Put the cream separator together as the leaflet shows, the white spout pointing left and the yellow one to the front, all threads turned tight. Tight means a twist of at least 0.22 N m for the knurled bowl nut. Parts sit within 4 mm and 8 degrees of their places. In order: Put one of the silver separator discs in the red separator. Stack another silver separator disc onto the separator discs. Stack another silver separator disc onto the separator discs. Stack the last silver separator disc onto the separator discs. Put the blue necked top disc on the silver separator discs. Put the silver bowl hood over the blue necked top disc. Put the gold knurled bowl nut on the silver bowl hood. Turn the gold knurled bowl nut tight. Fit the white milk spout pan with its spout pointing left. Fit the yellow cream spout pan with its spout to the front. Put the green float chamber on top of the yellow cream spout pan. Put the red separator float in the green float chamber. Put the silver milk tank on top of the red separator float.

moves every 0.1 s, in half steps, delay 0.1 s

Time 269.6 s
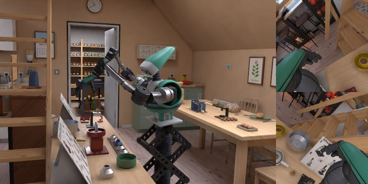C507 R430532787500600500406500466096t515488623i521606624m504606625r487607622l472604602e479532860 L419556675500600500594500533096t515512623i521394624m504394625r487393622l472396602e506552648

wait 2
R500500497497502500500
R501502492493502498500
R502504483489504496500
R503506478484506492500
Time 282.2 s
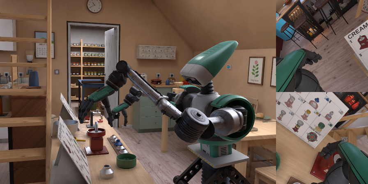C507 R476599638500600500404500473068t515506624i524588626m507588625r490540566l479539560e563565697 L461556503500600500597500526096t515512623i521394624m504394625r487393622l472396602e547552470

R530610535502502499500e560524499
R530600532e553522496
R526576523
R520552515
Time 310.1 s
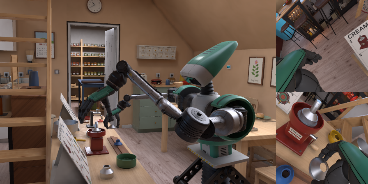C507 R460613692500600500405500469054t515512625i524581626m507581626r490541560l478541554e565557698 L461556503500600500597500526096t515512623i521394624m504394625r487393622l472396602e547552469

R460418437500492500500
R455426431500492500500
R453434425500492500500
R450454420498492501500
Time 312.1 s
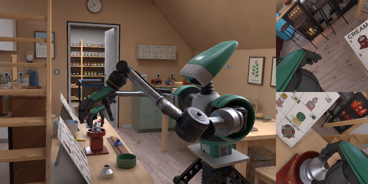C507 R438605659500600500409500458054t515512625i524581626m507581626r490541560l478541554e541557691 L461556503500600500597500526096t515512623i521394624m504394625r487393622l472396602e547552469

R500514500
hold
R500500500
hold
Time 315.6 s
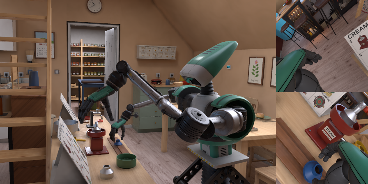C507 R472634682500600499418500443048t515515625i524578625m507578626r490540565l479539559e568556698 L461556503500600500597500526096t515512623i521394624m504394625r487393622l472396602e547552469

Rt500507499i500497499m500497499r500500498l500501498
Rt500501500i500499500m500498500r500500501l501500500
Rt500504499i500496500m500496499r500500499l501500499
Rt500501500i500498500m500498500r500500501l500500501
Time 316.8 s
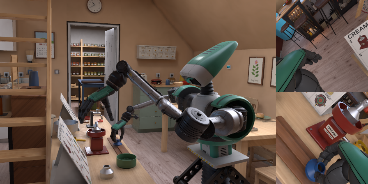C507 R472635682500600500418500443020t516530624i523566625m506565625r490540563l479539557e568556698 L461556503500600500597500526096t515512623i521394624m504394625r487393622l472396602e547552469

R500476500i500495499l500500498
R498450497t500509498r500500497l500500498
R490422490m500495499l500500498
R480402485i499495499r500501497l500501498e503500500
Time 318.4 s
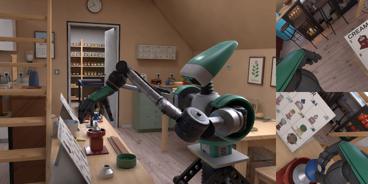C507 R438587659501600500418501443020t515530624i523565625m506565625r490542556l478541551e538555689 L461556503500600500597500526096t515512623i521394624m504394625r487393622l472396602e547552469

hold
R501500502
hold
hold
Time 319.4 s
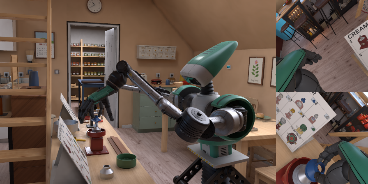C507 R439589659500600500418500443020t515530624i523565625m506565625r490542556l478541551e538555689 L461556503500600500597500526096t515512623i521394624m504394625r487393622l472396602e547552469

R501538502
R501540502
R500536500
R500530500
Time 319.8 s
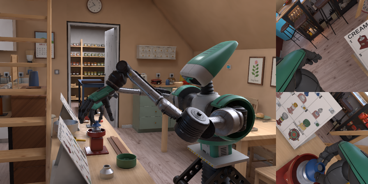C507 R439598659500600500418500443020t515530624i523565625m506565625r490542556l478541551e539556690 L461556503500600500597500526096t515512623i521394624m504394625r487393622l472396602e547552469

R500524500
R501514502
hold
R500500500
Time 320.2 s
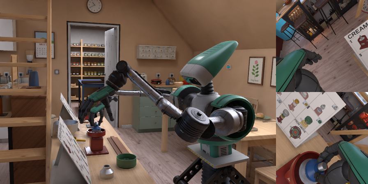C507 R439602659500600500418500443020t515530624i523565625m506565625r490542556l478541551e539557690 L461556503500600500597500526096t515512623i521394624m504394625r487393622l472396602e547552469

hold
Rt500507498i499496499m500496499 L503500498
R500498500t500502500i500499500m500499500 L517502479500496500500
R500496500t500499500i500501500m500501500 L537506456500492500500
Rt500499500i500501500m500501500 L560510427500492500500
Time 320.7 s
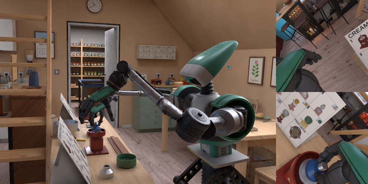C507 R439602659500600500418500443021t515529624i523565625m506565625r490542556l478541551e539557690 L462556501500600500596500527096t515512623i521394624m504394625r487393622l472396602e548552468

R500492500t500498500i500502500m500502500 L578514408500490500500
R502472499t500498500i500502500m500503500 L586514396500490500500
R503454498t500494500i500506500m500506500r500499501l500499501 L588514395502492499500
R506454488t500489500i500511500m500510500r500497503l501498503 L588514395500492497500e610506449
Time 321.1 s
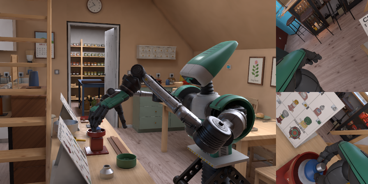C507 R439600659500600500418500443025t515527624i524568625m506567625r490542556l478541551e539557690 L477559483499600500594501534096t515512623i521394624m504394625r487393622l472396602e563557455

R507466474t500488500i500511500m500511500r500499506l500499505 L586516396499490498500
R514488443r500499505l500499504 L586516399499490498500
R521508414 L580514404502490499500
R528522394r500500502l501500502 L563510425502492499500
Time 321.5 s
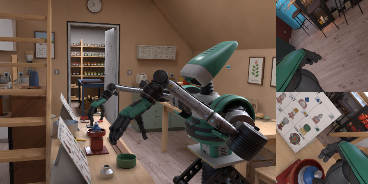C507 R440593653500600500418500443049t515515624i524579625m506579625r490540562l478540555e539556690 L496563460499600500592501540096t515512623i521394624m504394625r487393622l472396602e588558446

R529530385r500500502e490498497 L543506448499492498500
R530534382r500500502l501500502 L521502475
R530534382r500500502l500500502
R531538384r500500502
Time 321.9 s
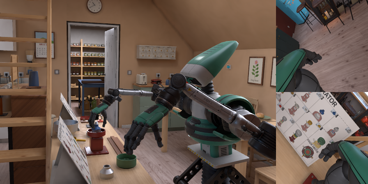C507 R447598629500600501418500443051t515514624i524580625m506580625r490540564l479539557e537556689 L506564448500600500589500545096t515512623i521394624m504394625r487393622l472396602e601556445

R531536384l500500501
R532536383
R532538383e448508460
R531538384
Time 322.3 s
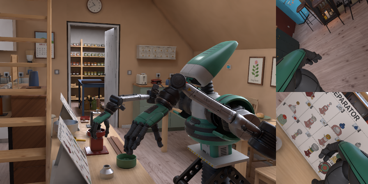C507 R453607604500600501418500443051t515514624i524580625m506580625r490540566l478539559e528559683 L506564448500600500589500545096t515512623i521394624m504394625r487393622l472396602e601556445

R531538384
R530536387497500500500
R529536395
R524526420
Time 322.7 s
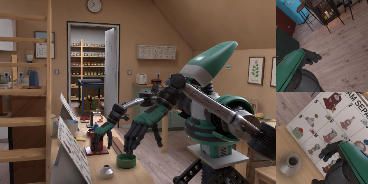C507 R460615580500600501418500443051t515514624i524580625m506580625r490540566l479539559e516562671 L505564448500600500589500545096t515512623i521394624m504394625r487393622l472396602e601557445

R516518446
R507510474 L500500500
hold
hold
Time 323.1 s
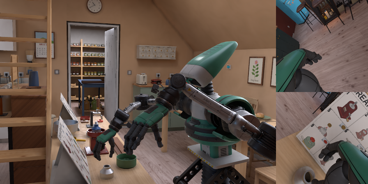C507 R464619567500600500418500443051t515514624i524580625m506580625r490540566l479539559e510565662 L505564448500600500589500545096t515512623i521394624m504394625r487393622l472396602e601557445

hold
hold
R504514505
R506532508
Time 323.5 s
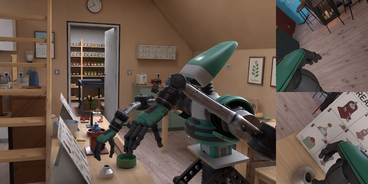C507 R464620567500600500418500443051t515514624i524580625m506580625r490540566l479539559e510565662 L505564448500600500589500545096t515512623i521394624m504394625r487393622l472396602e601557445

R507546512e508510507
R507552512e507510505
R506546508
R505538503
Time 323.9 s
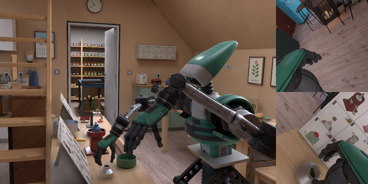C507 R465628569500600500418500443051t515514624i524580625m506580625r490540566l479539559e511567664 L505564448500600500589500545096t515512623i521394624m504394625r487393622l472396602e601556445

R500518500
hold
hold
R501498502
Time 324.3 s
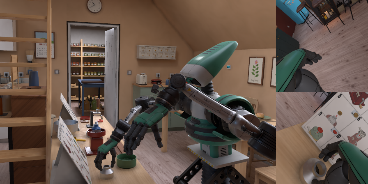C507 R465633569500600500418500443051t515514624i524580625m506580625r490540566l479539559e511569664 L505564448500600500589500545096t515512623i521394624m504394625r487393622l472396602e601557445

Rt500503500i500497500m500497500
Rt500509500i500492500m500491500
Rt500512500i500488500m500488500
Rt500503500i500499500m500499500
Rt500506499i500498500m500499499r500501498l500500499
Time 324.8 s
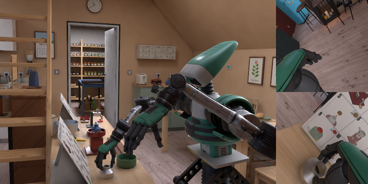C507 R465633569500600500418500443036t515521624i524572625m506572626r490540566l479539559e511569664 L505564448500600500589500545096t515512623i521394624m504394625r487393622l472396602e601557445

Rt501510498i499497499m500497498r500500497l501500497
Rt501513497i499492498m500492498r500500497
Rr500500497l501501497
R500496500i500494499r500500497
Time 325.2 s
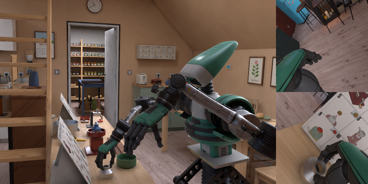C507 R465633569500600500418500443031t515525624i523571625m506571625r490540563l479539557e511569664 L505564448500600500589500545096t515512623i521394624m504394625r487393622l472396602e601557445

R498476501r500500497l500500498
R498452507r500500497l500500498
R491434530i499494499m500495499l500500498
R483424556r500501497l500501498
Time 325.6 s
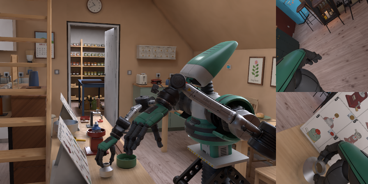C507 R465628570500600500418500443031t515525624i524571625m506570625r490540560l479540554e512567665 L505564448500600500589500545096t515512623i521394624m504394625r487393622l472396602e601557445

R477420577
R474420587
R472422594r499501499l500501499
R470426595
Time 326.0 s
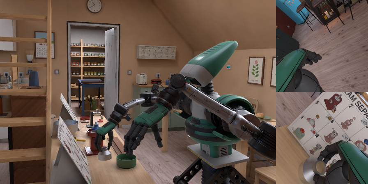C507 R461612585500600500418500443031t515525624i524571625m506570625r490541557l478541552e519561675 L505564448500600500589500545096t515512623i521394624m504394625r487393622l472396602e601557445

R472428596e543474538
R471432599r500502499e542476533
R470436600
R469438603
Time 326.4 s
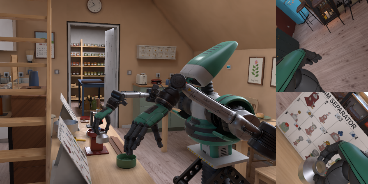C507 R454597605500600500418500443031t515525624i524571625m506570625r490542556l478542551e529556684 L505564448500600500589500545096t515512623i521394624m504394625r487393622l472396602e601557445

R469444606
R467450607
R466458608
R467464610
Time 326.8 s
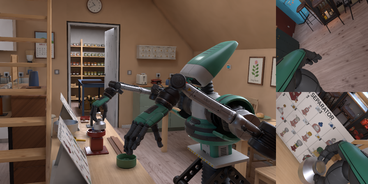C507 R448585628500600499418500443031t515525624i524571625m506570625r490543556l478542551e535554688 L505564448500600500589500545096t515512623i521394624m504394625r487393622l472396602e601557445

R467478610503500500500
R469492606
R476504583
R485510555
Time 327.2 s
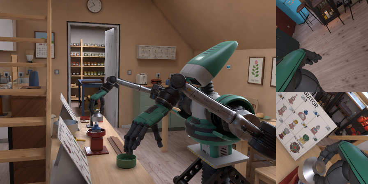C507 R440580651500600500418500443031t515525624i524571625m506570625r490543556l478542551e536554689 L505564448500600500589500545096t515512623i521394624m504394625r487393622l472396602e601557445

R493508526
hold
hold
hold
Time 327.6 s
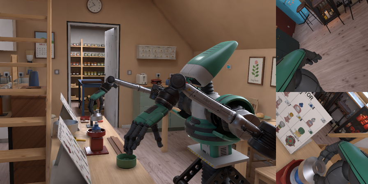C507 R438581659500600500418500443031t515525624i524571625m506570625r490543556l478542551e536554688 L505564448500600500589500545096t515512623i521394624m504394625r487393622l472396602e601557445

hold
hold
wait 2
R504500502503500508500
R507504505507500515500
